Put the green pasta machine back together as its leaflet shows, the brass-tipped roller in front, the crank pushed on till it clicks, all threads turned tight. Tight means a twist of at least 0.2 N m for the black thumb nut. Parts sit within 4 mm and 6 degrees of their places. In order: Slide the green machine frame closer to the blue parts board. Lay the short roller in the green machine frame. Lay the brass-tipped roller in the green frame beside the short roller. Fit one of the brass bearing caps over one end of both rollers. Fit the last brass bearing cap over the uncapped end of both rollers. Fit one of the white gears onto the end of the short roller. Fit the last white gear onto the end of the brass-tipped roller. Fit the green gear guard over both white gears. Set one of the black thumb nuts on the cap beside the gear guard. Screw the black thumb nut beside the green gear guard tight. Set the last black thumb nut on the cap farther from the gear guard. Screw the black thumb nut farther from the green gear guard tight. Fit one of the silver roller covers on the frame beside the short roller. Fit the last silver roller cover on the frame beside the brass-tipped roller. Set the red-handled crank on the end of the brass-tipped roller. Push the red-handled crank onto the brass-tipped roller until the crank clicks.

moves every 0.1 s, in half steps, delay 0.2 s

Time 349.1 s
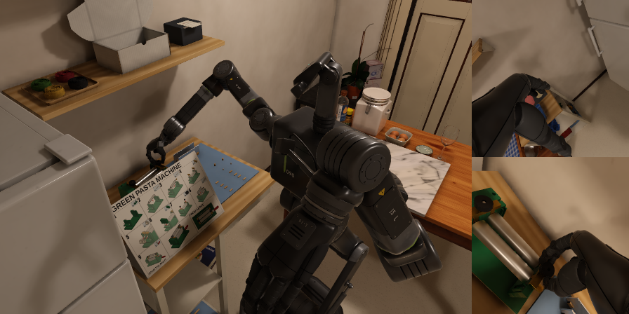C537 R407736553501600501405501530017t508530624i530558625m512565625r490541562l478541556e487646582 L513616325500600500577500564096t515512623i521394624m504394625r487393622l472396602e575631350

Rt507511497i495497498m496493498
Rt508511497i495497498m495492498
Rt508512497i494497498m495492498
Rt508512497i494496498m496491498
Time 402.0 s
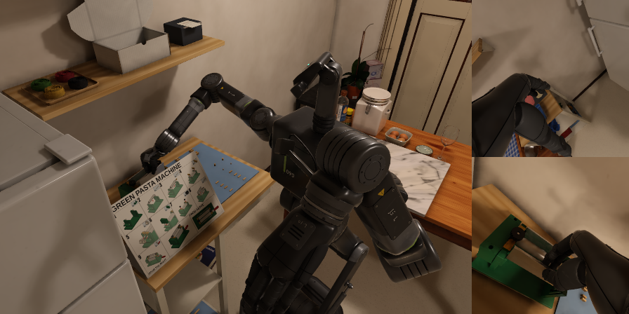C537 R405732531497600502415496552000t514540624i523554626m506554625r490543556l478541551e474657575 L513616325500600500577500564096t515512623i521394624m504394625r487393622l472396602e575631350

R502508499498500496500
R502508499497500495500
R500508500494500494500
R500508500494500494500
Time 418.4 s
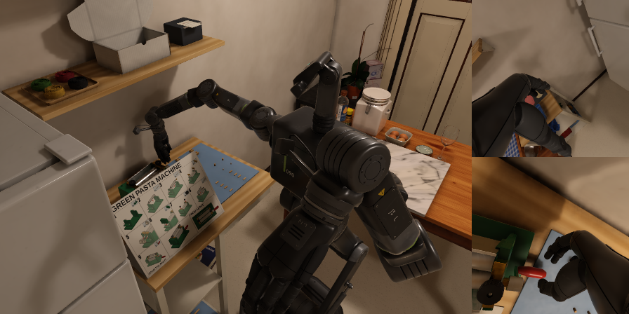C537 R412748573546571446460571558035t515522624i524572625m506572625r490540566l479539559e471661573 L513616325500600500577500564096t515512623i521394624m504394625r487393622l472396602e575631350

R516492496496538500500
R513492495494538501500
R514494497494538501500
R515496494494538501500
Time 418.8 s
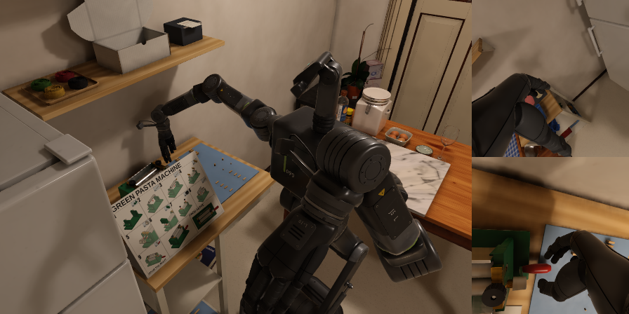C537 R414747572529570434475572565035t515522624i524572625m506572625r490540566l479539559e477658577 L513616325500600500577500564096t515512623i521394624m504394625r487393622l472396602e575631350

R516496491494538501500
R516496491494538501500
R516496491494538501500
R514498492496538500500
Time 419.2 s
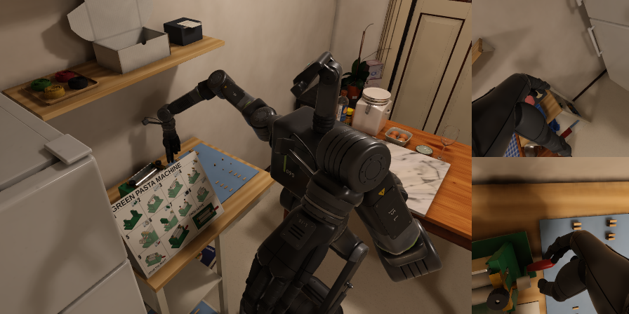C537 R416746571510567426492575566035t515522624i524572625m506572625r490540566l479539559e482655580 L513616325500600500577500564096t515512623i521394624m504394625r487393622l472396602e575631350

R514500492493538499500
R513500491493538499500
R515500490493538499500
R515500490493536499500
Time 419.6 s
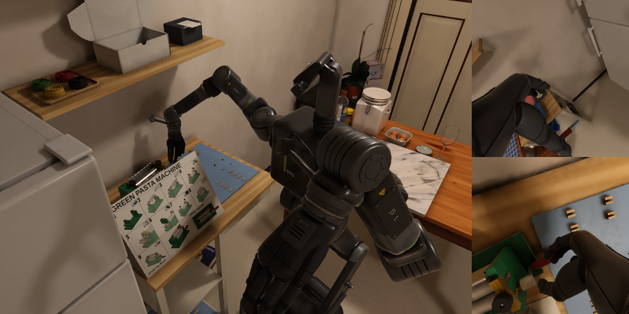C537 R418746569490564423509577563035t515522624i524572625m506572625r490540566l479539559e487651583 L513616325500600500577500564096t515512623i521394624m504394625r487393622l472396602e575631350

R515502490492538498500
R512502489492536498500
R509500491495526498500
hold
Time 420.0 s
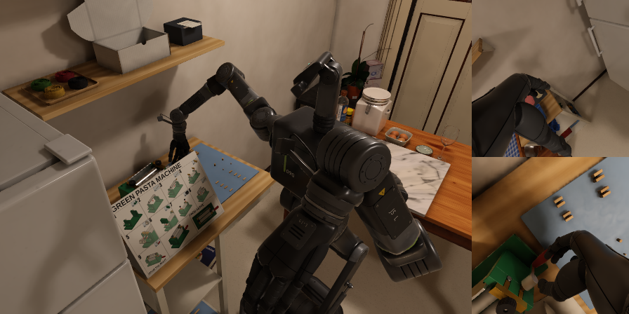C537 R420746568470560425525580554035t515522624i524572625m506572625r490540566l479539559e491649584 L513616325500600500577500564096t515512623i521394624m504394625r487393622l472396602e575631350

hold
hold
hold
hold
R501498497
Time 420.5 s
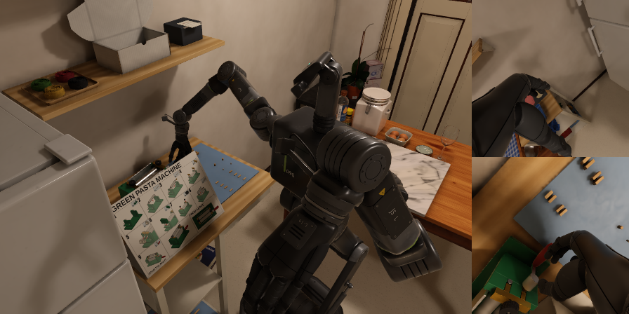C537 R421747567462558428532581549035t515522624i524572625m506572625r490540566l479539559e492647584 L513616325500600500577500564096t515512623i521394624m504394625r487393622l472396602e575631350

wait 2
Rt502501501i500502500
Rt522510500i501512501m500510503r500499504l500500501
Rt545531489i502540494m500526503r499504528l500499510
Rt549550472i502556482m499560491r494541553l494515536
Rt527561458i501550476m498563481r491593534l484556541
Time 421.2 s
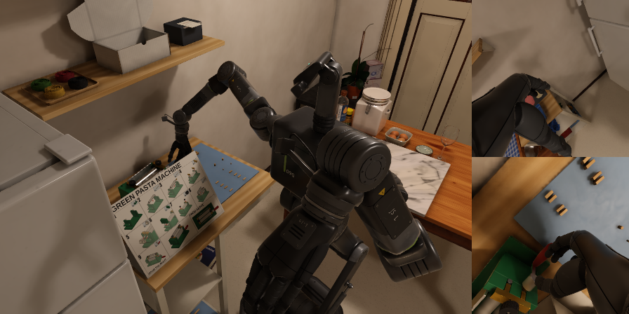C537 R421747567463558428532581549037t529527625i524580626m506578627r490539569l479539560e492647584 L513616325500600500577500564096t515512623i521394624m504394625r487393622l472396602e575631350

Rt497554459m498543480r491597500l480580514
Rt485533475r499562478l484563491
Rt490514489i500502498l495525487
Rt497499502i495484513m499487509r502499500l500504497
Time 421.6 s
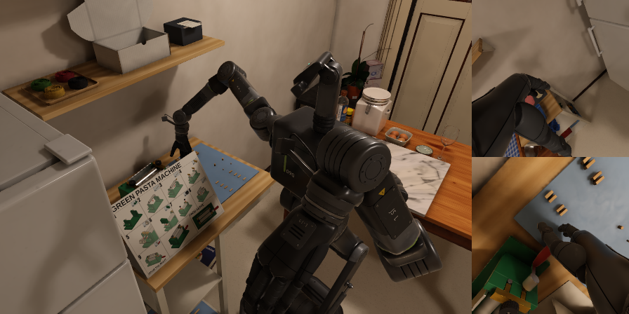C537 R421747567463558428532581549030t566595579i526637603m505645610r481634608l461605599e492647584 L513616325500600500577500564096t515512623i521394624m504394625r487393622l472396602e575631350

Rt497482511i491452526m499440516r502467519l503485509
Rt486467514i491425522m501406488r505418510l510447510
Rt474457506i497428508m502420460r507407469l517426484
Rt470460495i501457498m502461452r505437450l514443460
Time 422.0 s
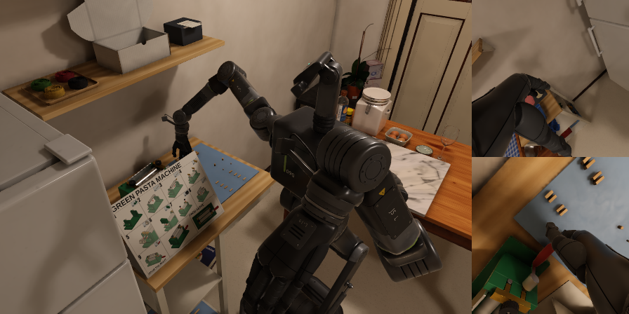C537 R421747567463558428532581549000t555592584i518608623m503605625r484621614l461607598e492647584 L513616325500600500577500564096t515512623i521394624m504394625r487393622l472396602e575631350

Rt478473493i501485497l511477464
R501498497t489488496m501499491
Rt496497497i500496499m500499498r500500494l501500494
R498498496t498498499l500500496
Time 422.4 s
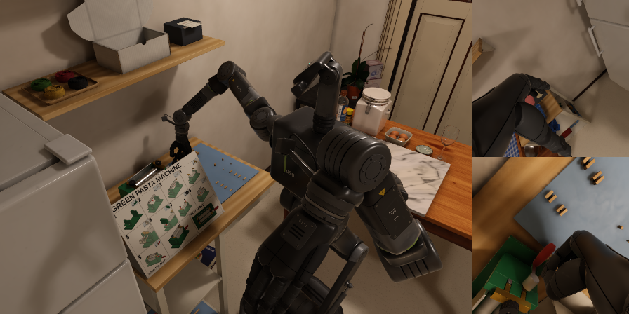C537 R421747567463558428532581549000t525546583i517552626m506544576r490540571l477538565e492647584 L513616325500600500577500564096t515512623i521394624m504394625r487393622l472396602e575631350

R496498493t499499499
R494498489t499499499
R493496488t499500499
R493496488
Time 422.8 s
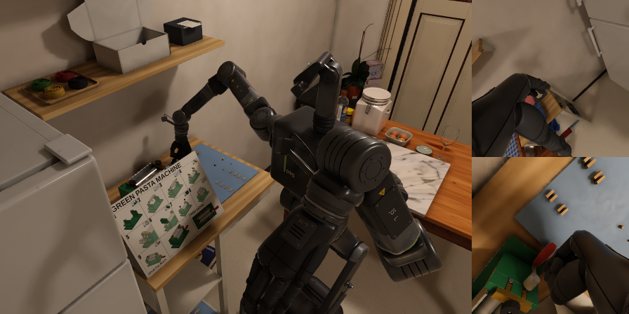C537 R420747566463558428532581549000t522544581i517548625m506543575r490540566l477538560e492648584 L513616325500600500577500564096t515512623i521394624m504394625r487393622l472396602e575631350

R495498487
R495498487
R493498488
R493496488
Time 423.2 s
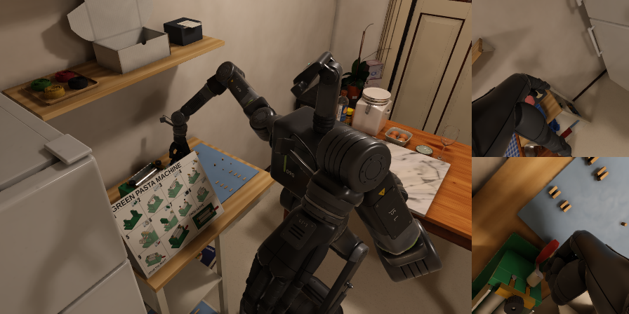C537 R419747564463558428532581549000t521544581i517548625m506543575r490540566l477538560e490648584 L513616325500600500577500564096t515512623i521394624m504394625r487393622l472396602e575631350

R494496489
R494496489
R495498491
R495498491
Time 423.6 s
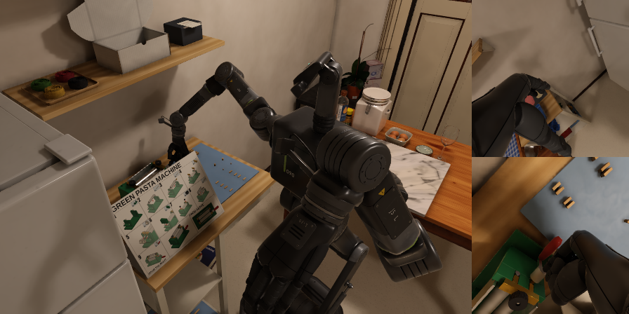C537 R418746562463558428532581549000t521544581i517548625m506543575r490540566l477538560e489648583 L513616325500600500577500564096t515512623i521394624m504394625r487393622l472396602e575631350

R494498489
R496498489
R496498489
R496498489
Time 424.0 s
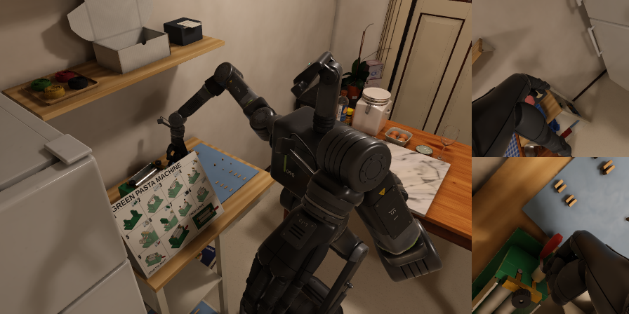C537 R417747561463558428532581549000t521544581i517548624m506543575r490540566l477538560e489648583 L513616325500600500577500564096t515512623i521394624m504394625r487393622l472396602e575631350

R494498489
R495498487
R495500487
R494500485
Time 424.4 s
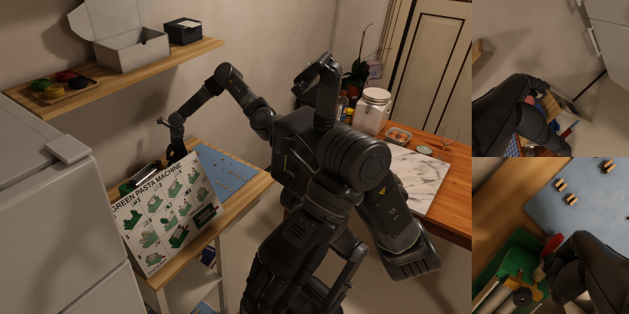C537 R416746560462558428532581549000t521544581i517548625m506543575r490540566l477538560e488648583 L513616325500600500577500564096t515512623i521394624m504394625r487393622l472396602e575631350

R491500484
R490500483
R489500481
R488500479i500498499
hold
R487500477
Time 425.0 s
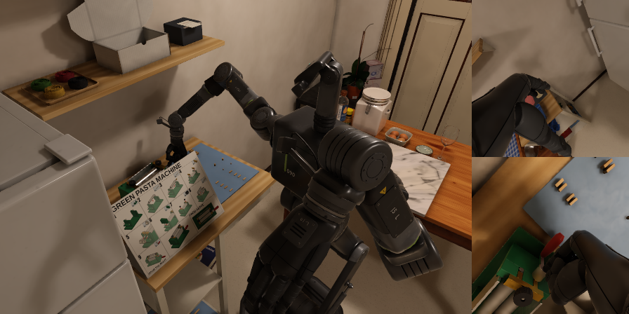C537 R416746560462559428532581549000t521544581i517549625m506543575r490540566l477538560e488648583 L513616325500600500577500564096t515512623i521394624m504394625r487393622l472396602e575631350

R486500476i500499500
R485500474i500500501
R484502472i500498500
R486504471i501494498
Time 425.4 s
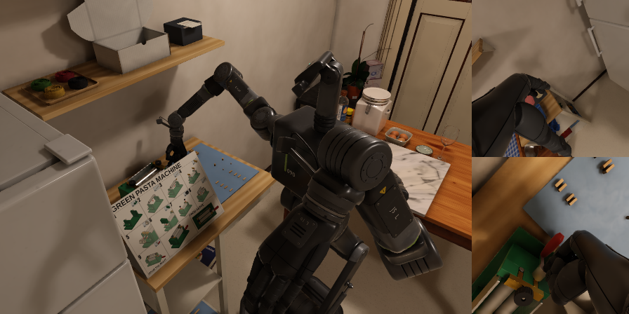C537 R416746560462559429532580550000t521544581i517550625m506543575r490540566l477538560e488648583 L513616325500600500577500564096t515512623i521394624m504394625r487393622l472396602e575631350

R485502469
R483502469i501495498
R498498497500500500500i501494498
R500500496498500501500i501494498
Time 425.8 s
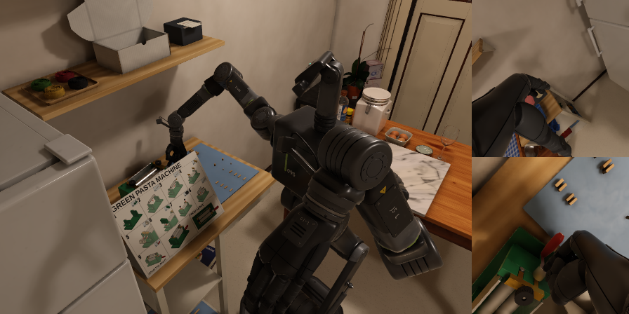C537 R416746560462559429533580550000t521544581i517550625m506543575r490540566l477538560e487648583 L513616325500600500577500563096t515512623i521394624m504394625r487393622l472396602e575631350

R499502494i501495498
Ri501494498
Ri501494498
Ri501495498
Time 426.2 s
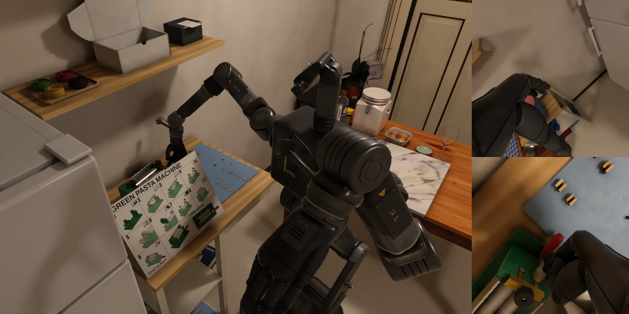C537 R416746560463560429533580550000t521544581i517548625m506543575r490540566l477538560e487648582 L513616324500600500577500564096t515512623i521394624m504394625r487393622l472396602e575631350

R497500490498498501500i501495498
R506498503
R519494522
R535486542i500497499
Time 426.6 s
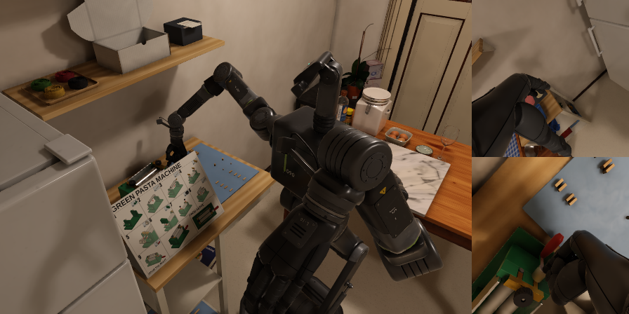C537 R416747560463559428532581550000t521544580i518546624m506543575r490540566l477538560e488648583 L513616325500600500577500564096t515512623i521394624m504394625r487393622l472396602e575631350

R551478559i500501500
R560472567
R566468571
R566464566i500502501
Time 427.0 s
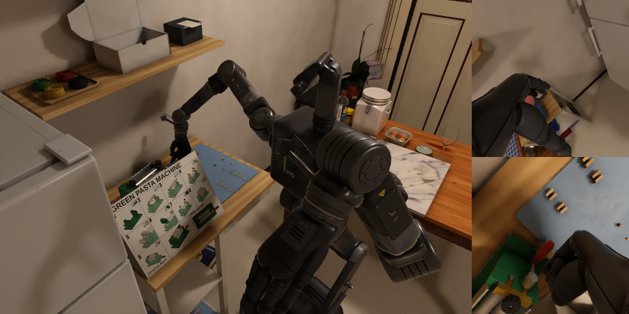C537 R422745567463559428532581549000t521544580i518544623m506543575r490540566l477538560e493645585 L513616324500600500577500564096t515512623i521394624m504394625r487393622l472396602e575631350

R564462563
R557464553
R548468546i499502501
R539472538
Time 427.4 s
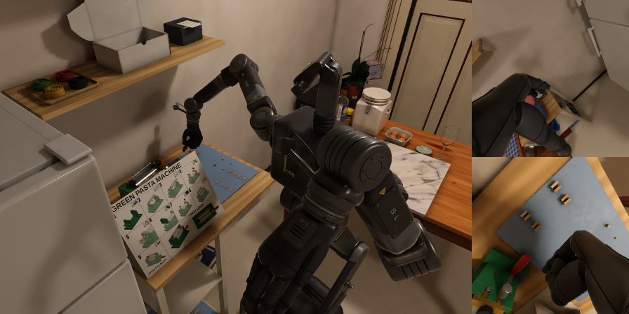C537 R435738581463558428532581549000t521544580i518546624m506543575r490540566l477538560e506641587 L513616325500600500577500564096t515512623i521394624m504394625r487393622l472396602e575631350

R530478529
R518486515
hold
hold
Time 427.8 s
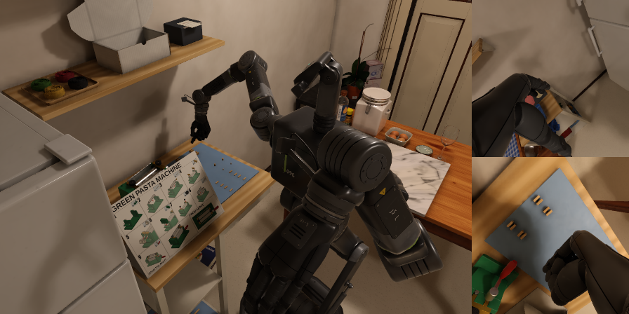C537 R443733590463558428532581549000t521544580i517547624m506543575r490540566l477538560e514638588 L513616325500600500577500564096t515512623i521394624m504394625r487393622l472396602e575631350

hold
Rt500500501i500503501
Rt499500512i499515504m500501508r500499503
Rt497486535i498534505m499508528r500497518l501498510
Rt495459542i501547501m498535545r498518545l500506534
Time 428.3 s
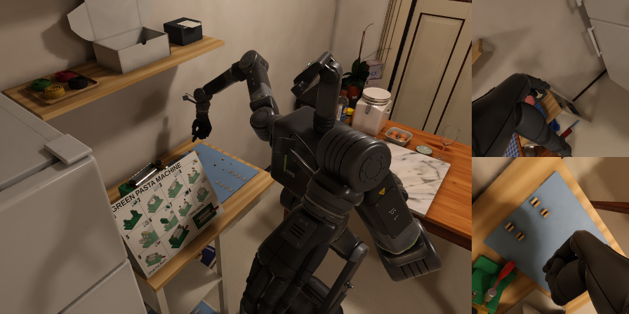C537 R444732591463558428532581549000t521544581i517548625m506543575r490540566l477538560e515638588 L513616325500600500577500564096t515512623i521394624m504394625r487393622l472396602e575631350

Rt496449528i504541497m498556539r498552551l495536547
Rt497459508i505526496m499553520r498566533l493561532
Rt499479498i503513496m501526503r499548509l495556507
Ri501505498m501511499r500519498
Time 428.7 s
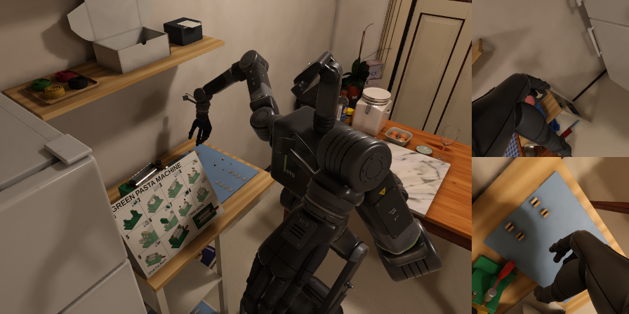C537 R444732591463559428532581549075t516501625i519598627m503587625r488571620l476558606e515638588 L513616325500600500577500564096t515512623i521394624m504394625r487393622l472396602e575631350

Rr500507498l501511495
Rl500505497
Rt500499500
Rr500501500
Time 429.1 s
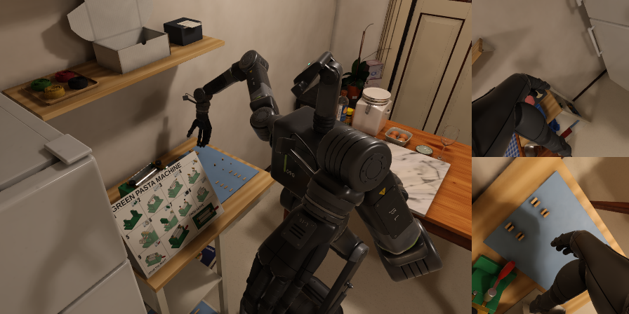C537 R444732591463559428532581549096t515488623i521606624m504605625r487605621l472602604e515638588 L513616325500600500577500564096t515512623i521394624m504394625r487393622l472396602e575631350

hold
hold
hold
hold
hold
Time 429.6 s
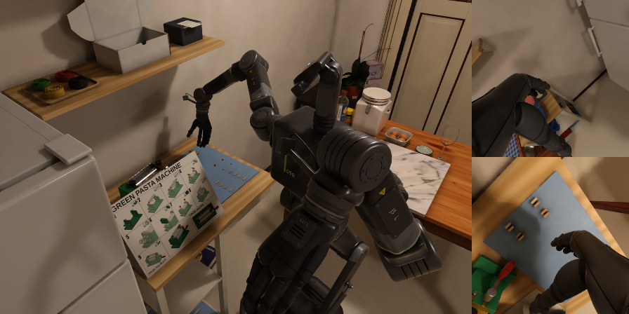C537 R444732591463559428532581549096t515488623i521606624m504606625r487607621l472602603e515638588 L513616325500600500577500564096t515512623i521394624m504394625r487393622l472396602e575631350

hold
hold
hold
hold
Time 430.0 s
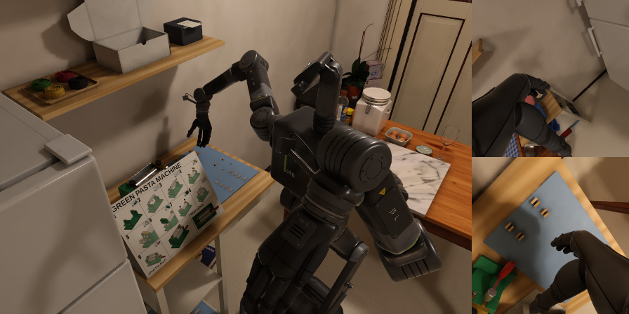C537 R444732591463559428532581549096t515488623i521606624m504606625r487607621l472602603e515638588 L513616325500600500577500564096t515512623i521394624m504394625r487393622l472396602e575631350

done
